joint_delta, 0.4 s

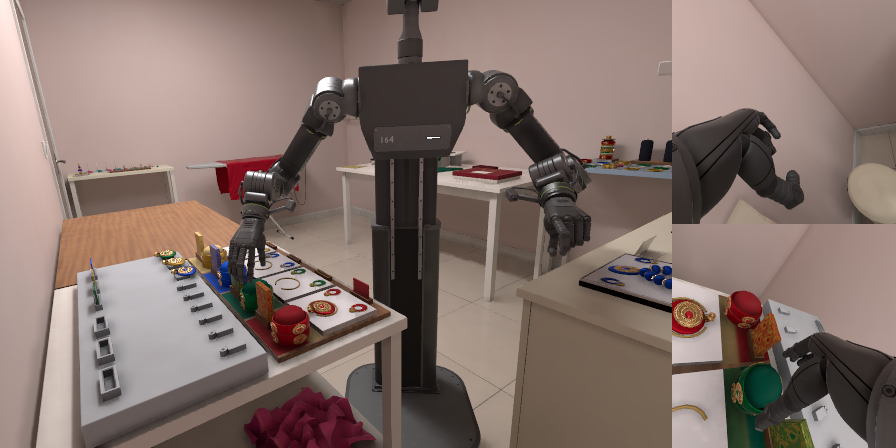R joints -30 34 19 128 30 -65 14, 355 -369 59, -1 -2 -100, 100 -9 -1, 81, tips 12 -8 104, 18 84 106, 3 87 105, -11 87 102, -23 86 87. L joints -11 43 -10 131 13 -51 31, 454 231 124, 37 -6 -93, -91 16 -37, 32, tips 13 -9 91, 13 -70 92, 6 -37 62, -8 -34 55, -18 -33 49. Torso joints 812. Base. Camera 1123 -86 378, -96 -12 -27, -11 99 -5

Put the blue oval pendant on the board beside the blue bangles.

R501514519526519468510500t500500500i500502499m500500500r500500500l500500500 L500500500500500500500499t500500501i500500500m500500500r500499500l500500500 B500500500
